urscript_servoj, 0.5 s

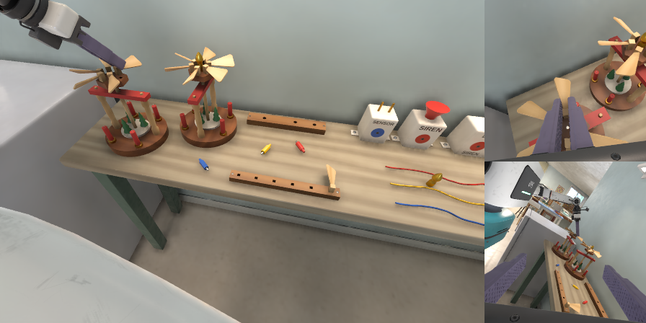R joints -6 51 34 108 -37 94 -85, 327 -279 264, 8 99 -7, 90 -4 43, 128. L joints 98 91 -79 95 -88 71 -1, 506 539 222, 61 -5 -79, -9 -100 0, 11. Torso joints 260. Base. Head 24 49. Camera 141 32 466, 60 27 -75, 41 -91 0
servoj([-0.1025, 0.8926, 0.5860, 1.8771, -0.6531, 1.6359, -1.4759]) # right
rq_move(0) # right
servoj([1.7088, 1.5891, -1.3830, 1.6522, -1.5332, 1.2354, -0.0246]) # left
rq_move(234) # left
set_torso([0.260])
set_base([0.000, 0.000, 0.0000])
set_head([0.4266, 0.8492])

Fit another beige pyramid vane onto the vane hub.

servoj([1.6843, 1.6087, -1.3653, 1.8204, -1.8046, 1.2389, 0.4488]) # left
rq_move(255) # left
set_base([0.000, 0.000, 0.0003])
